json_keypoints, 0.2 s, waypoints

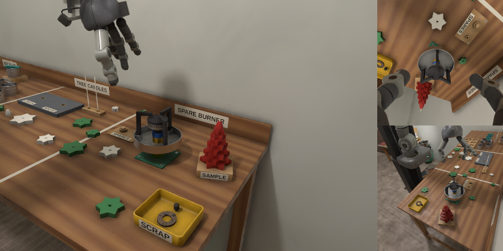R 522 -22 1060, 17 -15 -97, 81 58 5, 98, tips 0 -62 176, 30 123 159, 0 60 178, -30 124 158. Camera 64 -576 1239, 74 52 -43, 59 -80 5
{"arm": {"points": [501.4, -3.8, 1177.1, 473.7, -56.6, 1057.3, 569.7, 12.1, 1063.2], "thumb": [0.0, -61.8, 176.1], "index": [30.3, 122.7, 158.9], "middle": [0.0, 59.8, 178.0], "ring": [-30.3, 123.7, 157.9]}}

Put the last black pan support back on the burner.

{"arm": {"points": [502.3, -1.9, 1187.9, 470.3, -51.8, 1067.7, 567.8, 17.4, 1072.5], "thumb": [0.0, -62.4, 176.1], "index": [30.3, 125.2, 156.6], "middle": [0.0, 60.4, 178.0], "ring": [-30.3, 124.4, 157.5]}}
